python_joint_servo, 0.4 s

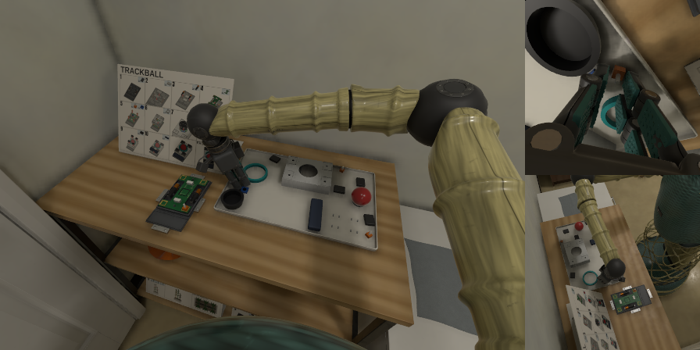R joints 100 -1 79 96 91 94 -27, 609 241 832, 17 -25 -95, 84 55 0, 20. Torso joints 517. Base. Camera 128 23 1369, 68 20 -70, 29 -96 0
arm.servo_j([1.742, -0.024, 1.382, 1.680, 1.582, 1.636, -0.471])
arm.gripper.move(0.020)
torso.move(0.517)
base.move(0.000, 0.000, 0.000)

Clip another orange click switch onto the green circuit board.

arm.servo_j([1.742, -0.025, 1.381, 1.677, 1.582, 1.635, -0.473])
arm.gripper.move(0.007)
